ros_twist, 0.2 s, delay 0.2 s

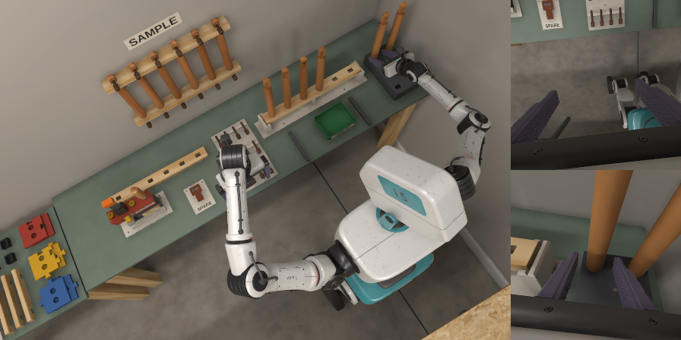R 690 -510 97, 82 -4 -57, -5 -100 0, 58. L 381 303 485, 0 0 -100, 0 -100 0, 128. Base. Camera 13 348 1631, 33 -8 -94, -53 -84 -12

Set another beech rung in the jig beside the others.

right_twist: {linear: {x: 0.023, y: -0.001, z: 0.000}, angular: {x: 0.00, y: 0.00, z: 0.00}}
right_gripper: {position: 0.058}
left_twist: {linear: {x: 0.000, y: 0.000, z: 0.000}, angular: {x: 0.00, y: 0.00, z: 0.00}}
left_gripper: {position: 0.128}
cmd_vel: {linear: {x: 0.000, y: 0.000}, angular: {z: 0.00}}
